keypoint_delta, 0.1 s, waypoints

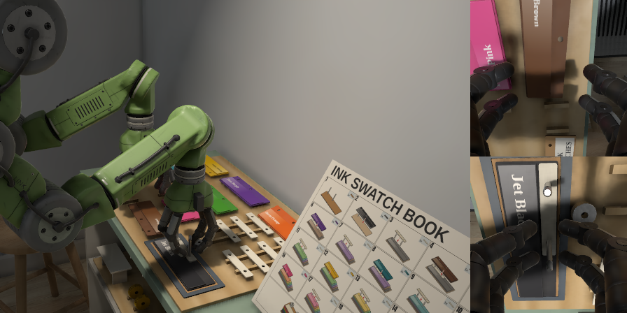R -65 590 950, 0 100 0, 87 0 49, 20, tips 18 -19 146, 18 18 145, -18 18 146, -18 -18 146. L -186 556 1130, 2 100 -6, -91 0 -40, 68, tips 18 42 147, 18 -42 146, -18 -42 146, -18 42 147. Base. Camera 1368, 2 38 93, 100 -5 0

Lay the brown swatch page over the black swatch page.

R505465501496500497503500502t500499500i500502500m500502501r500499501 L501500498495500500503501503t500501500i500499500m500500500r500500500 B500500500
